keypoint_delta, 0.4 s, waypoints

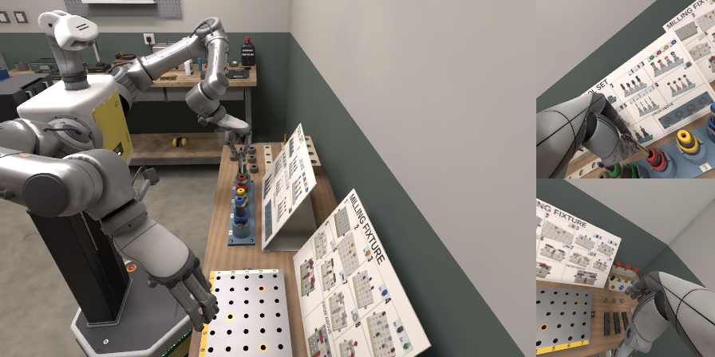R -143 442 322, 0 100 0, 86 0 -51, 104, tips 9 -10 133, 25 112 135, 7 113 135, -11 113 131. L -92 517 949, 6 100 1, -99 6 -11, 3, tips 16 -35 134, 17 -59 136, 7 -49 68, -11 -47 60. Base. Camera 735, 0 55 84, 100 0 0

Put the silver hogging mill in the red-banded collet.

R500500501 L497502498506500500498500500t502485496i502515495m500500500r500501500 B500500500
